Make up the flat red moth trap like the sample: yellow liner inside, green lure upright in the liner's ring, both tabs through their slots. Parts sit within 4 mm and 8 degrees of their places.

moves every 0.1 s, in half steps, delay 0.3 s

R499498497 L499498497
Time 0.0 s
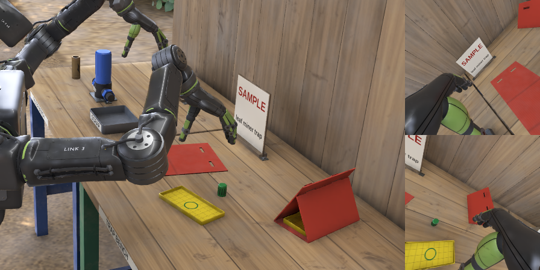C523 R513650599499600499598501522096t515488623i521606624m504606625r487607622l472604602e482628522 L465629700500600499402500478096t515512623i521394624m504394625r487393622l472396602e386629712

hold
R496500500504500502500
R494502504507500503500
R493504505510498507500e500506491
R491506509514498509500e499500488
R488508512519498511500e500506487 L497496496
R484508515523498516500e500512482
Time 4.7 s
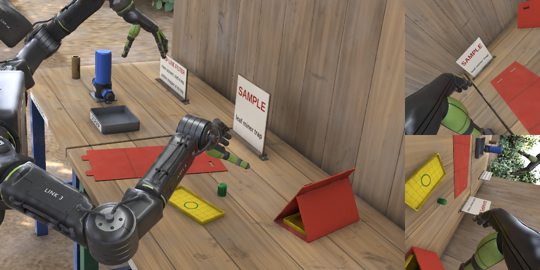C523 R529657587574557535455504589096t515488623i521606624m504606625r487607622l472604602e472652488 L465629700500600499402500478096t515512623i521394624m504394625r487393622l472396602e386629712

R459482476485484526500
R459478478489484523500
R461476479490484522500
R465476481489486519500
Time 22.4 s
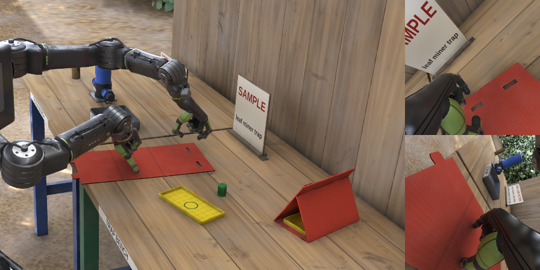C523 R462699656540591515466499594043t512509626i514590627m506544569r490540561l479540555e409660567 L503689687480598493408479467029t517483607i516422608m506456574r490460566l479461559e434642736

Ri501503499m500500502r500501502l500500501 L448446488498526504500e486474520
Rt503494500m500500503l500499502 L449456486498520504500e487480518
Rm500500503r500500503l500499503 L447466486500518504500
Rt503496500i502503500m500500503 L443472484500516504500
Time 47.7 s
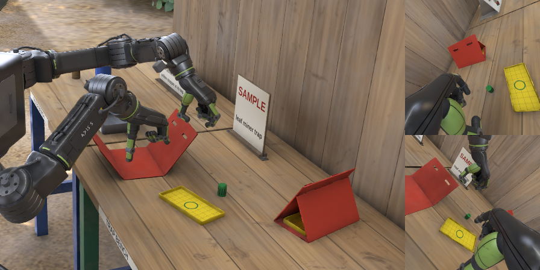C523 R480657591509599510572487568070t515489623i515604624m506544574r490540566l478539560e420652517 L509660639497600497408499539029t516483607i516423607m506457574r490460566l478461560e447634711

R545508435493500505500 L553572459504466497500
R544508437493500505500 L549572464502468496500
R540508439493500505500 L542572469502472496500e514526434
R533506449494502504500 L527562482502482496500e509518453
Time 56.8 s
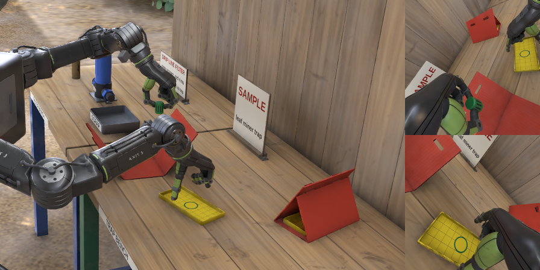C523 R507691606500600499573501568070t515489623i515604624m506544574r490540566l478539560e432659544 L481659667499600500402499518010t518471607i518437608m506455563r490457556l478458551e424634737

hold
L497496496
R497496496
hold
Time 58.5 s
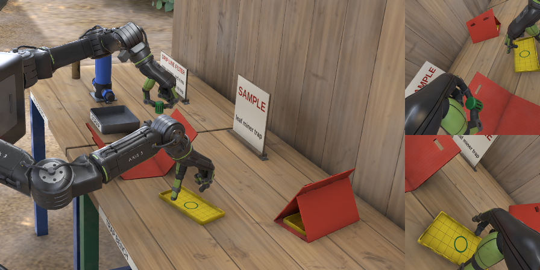C523 R507691606500600499573500568085t515488623i522604625m504573621r490540566l478539560e432659544 L481659667499600500402499518010t518471607i518437608m506455563r490457556l478458551e424634737

R501510498t500507502i500498501m500498500
R503528499502500501500t500501500i500499500m500499500
R502538501t500501500i500498500m500499500
R498536499
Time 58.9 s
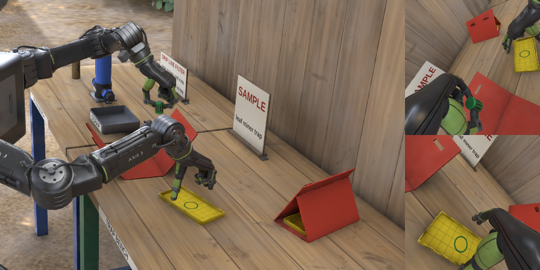C523 R507691606500600499573500568096t515488623i524605625m506605625r490540566l478539560e432659544 L481659667499600500402499518010t518471607i518437608m506455563r490457556l478458551e424634737

R499524497
hold
hold
Rt500502501m500497500
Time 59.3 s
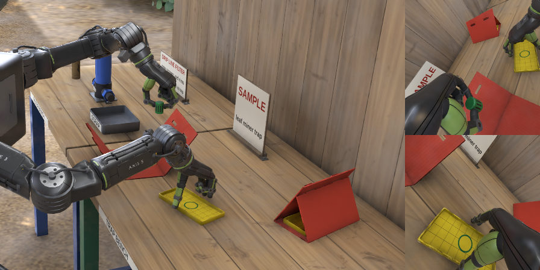C523 R507698606499600500573500568095t515491624i523598627m506603625r490540566l478539560e431662545 L481659667499600500402499518010t518471607i518437608m506455563r490457556l478458551e424634737

Rt500505501i501502499m500495500
Rm500495500
Rm500495500
Rt500502499i500503498m500495500
Rt500503499i500504498m500495500
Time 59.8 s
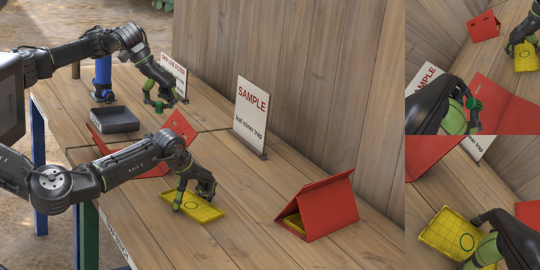C523 R508699606500600500573500568090t515494625i523597627m506600625r490540566l478539560e431663545 L481659667499600500402499518010t518471607i518437608m506455563r490457556l478458551e424634737

Rt500503500i500508498m500495500
Rt499500500m500495500
Rt500505501i500505499m500498500
Rt500511501i500499500m500498500r500500498l501500498
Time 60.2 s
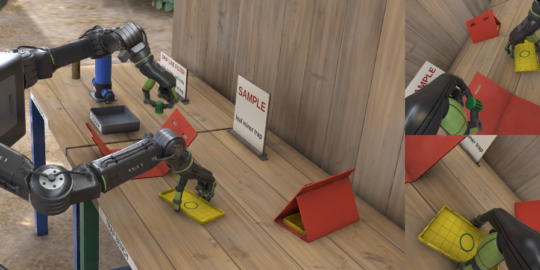C523 R508699606500600500573500568082t515498624i523595627m506594625r490540566l478539560e431663545 L481659667499600500402499518010t518471607i518437608m506455563r490457556l478458551e424634737

Rt500515501i500495501m500496500r500500497
Rt500512501m500493500l501500497 Lt499496498i502508497
Rm500490500r500500497
Rr500500497l501500498
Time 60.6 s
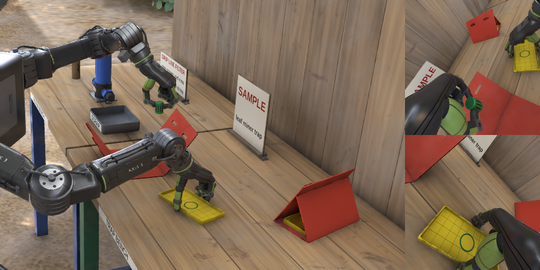C523 R508699606500600500573500568083t515499625i524601626m506593625r490540565l479539559e431663545 L481659667499600500402499518010t518471607i518437608m506455563r490457556l478458551e424634737

Rt499509500r500500497l500500498
Rr500500497l500500498
R496484498 L496498498
R496466500500502500500r500501497l500501498 L496498500
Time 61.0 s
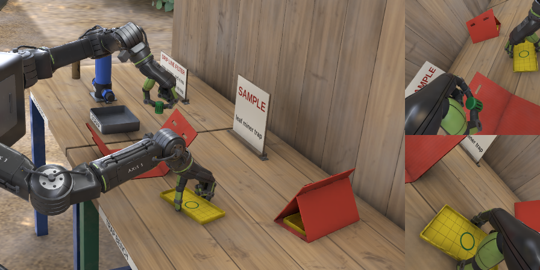C523 R508699606500600500573500568079t516502625i524598626m506594625r490540562l479540556e431663545 L481659667499600500402499518010t517471607i519437608m506455563r490457556l478458551e424634737

R497444507 L496498503
R495428515501504498500 L496498503
R491420522500504500500r500501499l500501498 L496498503500498500500
R491422527500506500500 L496496503
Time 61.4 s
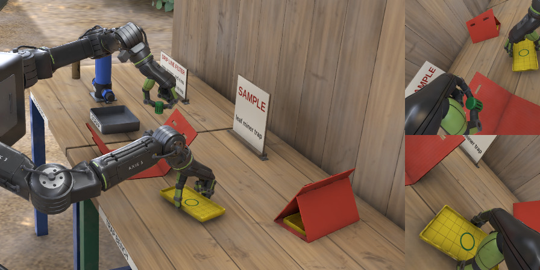C523 R507697606500600500573500568079t516502625i524598626m506594625r490540559l479540554e431662544 L481659667499600500402499518010t517471607i519437608m506455563r490457556l478458551e424634737

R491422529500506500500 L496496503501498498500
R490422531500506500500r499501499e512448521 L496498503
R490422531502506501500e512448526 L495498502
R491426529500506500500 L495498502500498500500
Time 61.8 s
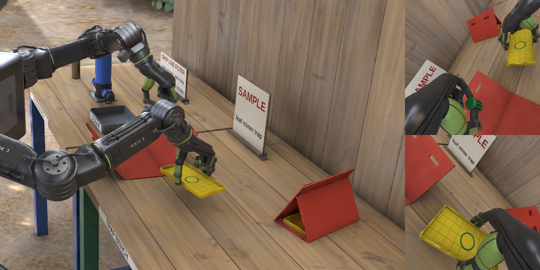C523 R506681611500600500576500565079t516502625i524598626m506594625r490541557l478541551e434654547 L480659668499600500401499517010t517471607i519437608m506455563r490457556l478458551e424634737

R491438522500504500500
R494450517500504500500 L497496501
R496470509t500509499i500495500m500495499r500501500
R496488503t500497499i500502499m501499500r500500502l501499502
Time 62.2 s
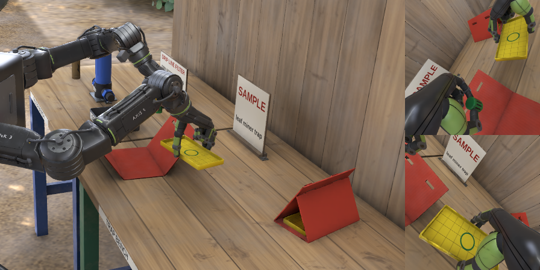C523 R505665618500600500579500562079t516502625i524598626m506594625r490542556l478541551e436644552 L480659669500600500401500516010t517471607i519437608m506455563r490457556l478458551e423634738

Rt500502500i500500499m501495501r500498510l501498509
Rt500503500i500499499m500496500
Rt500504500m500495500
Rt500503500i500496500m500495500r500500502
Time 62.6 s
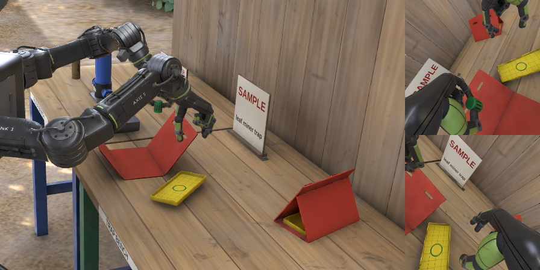C523 R504658620499600500580500560061t515513624i524595626m506583625r490543557l478541551e437639555 L480659669500600500401500516010t517471607i519437608m506455563r490457556l478458551e423634738

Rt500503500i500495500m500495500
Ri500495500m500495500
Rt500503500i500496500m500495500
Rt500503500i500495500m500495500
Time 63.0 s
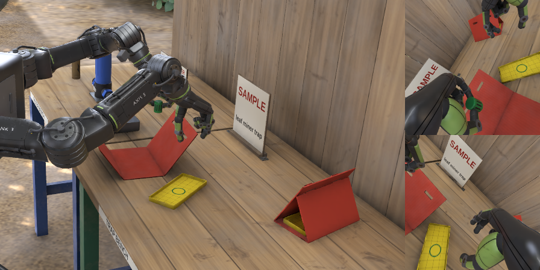C523 R504658620499600500580500560057t515515624i523594625m506579625r490540566l479539560e437639555 L480659669500600500401500516010t517471607i519437608m506455563r490457556l478458551e423634738

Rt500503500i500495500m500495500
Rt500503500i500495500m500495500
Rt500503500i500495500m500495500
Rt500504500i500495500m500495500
